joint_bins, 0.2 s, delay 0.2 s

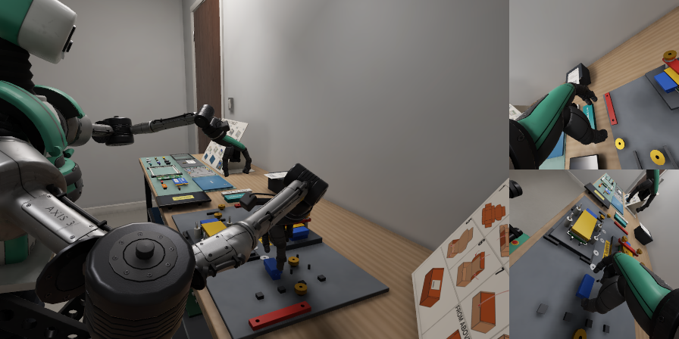R joints 60 50 -54 92 98 -73 -55, 505 -166 56, 1 2 -100, 9 100 2, 39, tips 15 10 124, 15 84 125, 7 44 74, -10 40 66, -21 39 60. L joints 76 58 -63 104 51 -78 54, 579 259 147, 1 0 -100, -98 -18 -1, 62, tips 15 -8 124, 24 -85 125, 6 -85 125, -10 -40 66, -21 -39 60. Torso joints 251. Base. Camera 212 -714 400, 40 89 -23, 91 -41 1

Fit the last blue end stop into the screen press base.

125 127 126 127 125 132 130 97 128 129 128 128 125 128 128 128 128 128 128 128 128 128 128 128 128 128 128 128 128 128 165 128 128 128 128 128 128 128 128 128 128 128 128 128 128 128 128 128 128 128
